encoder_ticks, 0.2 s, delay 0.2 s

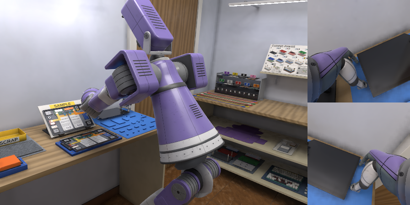R joints 99 45 -91 49 112 -33 -4, 676 -320 821, 0 32 -95, 100 0 0, 47, tips 15 4 124, 15 89 126, 6 44 74, -10 41 66. L joints 82 1 -51 53 26 -56 46, 677 -55 820, 0 -26 -97, -100 1 0, 47, tips 15 -5 125, 15 -89 125, 6 -43 74, -10 -40 66. Torso joints 414. Base. Camera -573 756 1316, 64 -72 -25, -74 -67 5
3171,2555,1010,2606,3321,1674,2003,47,15,4,124,15,89,126,6,44,74,-10,41,66,2981,2055,1471,2651,2339,1409,2571,47,15,-5,125,15,-89,125,6,-43,74,-10,-40,66,414,0,0,2048

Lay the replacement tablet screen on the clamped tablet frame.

3195,2555,959,2623,3342,1695,2019,47,15,5,124,15,89,126,6,44,73,-10,41,66,2991,2046,1457,2640,2340,1412,2586,47,15,-4,125,15,-90,125,6,-43,74,-10,-40,66,414,0,0,2048
